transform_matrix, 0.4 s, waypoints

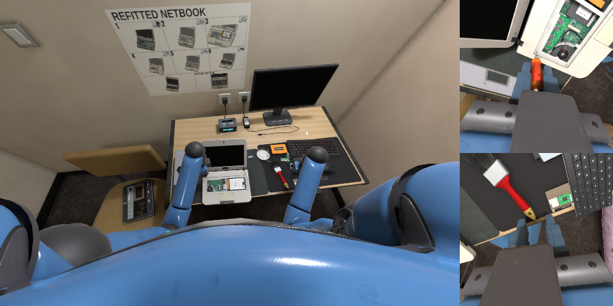R 361 -368 855, 0 0 -100, -18 -98 0, 30. L 416 104 866, 0 0 -100, -97 -23 0, 20. Base. Head -5 60. Camera 96 -5 1614, 49 -4 -87, -8 -100 0
right matrix: 0.983 -0.182 0.002 0.361 -0.182 -0.983 0.005 -0.368 0.001 -0.005 -1.000 0.855; gripper: 0.030
left matrix: 0.233 -0.973 0.001 0.416 -0.973 -0.233 -0.001 0.104 0.001 -0.001 -1.000 0.866; gripper: 0.020
base: 0.000 0.000 0.000
head: -0.081 1.051

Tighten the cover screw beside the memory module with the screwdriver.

right matrix: 0.984 -0.178 -0.005 0.361 -0.178 -0.984 0.002 -0.367 -0.005 -0.001 -1.000 0.854
left matrix: 0.904 -0.428 0.002 0.416 -0.428 -0.904 0.001 0.104 0.001 -0.002 -1.000 0.866; gripper: 0.000
